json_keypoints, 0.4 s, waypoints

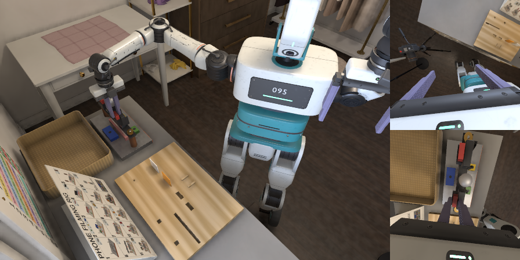R 212 -654 205, 0 0 -100, -84 54 0, 20. L 325 183 536, 0 0 -100, 0 -100 0, 128. Base. Camera 915 -40 1052, -63 -22 -75, -32 95 -1
{"right": {"points": [211.6, -653.7, 325.0, 228.6, -664.9, 205.0, 194.8, -643.3, 204.9]}, "left": {"points": [324.7, 183.1, 656.0, 324.8, 108.9, 536.1, 324.7, 256.9, 535.8]}, "base": [0.0, 0.0, 0.000]}

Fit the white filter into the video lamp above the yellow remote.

{"right": {"points": [213.2, -650.9, 345.5, 230.2, -662.1, 225.6, 196.5, -640.5, 225.5]}}
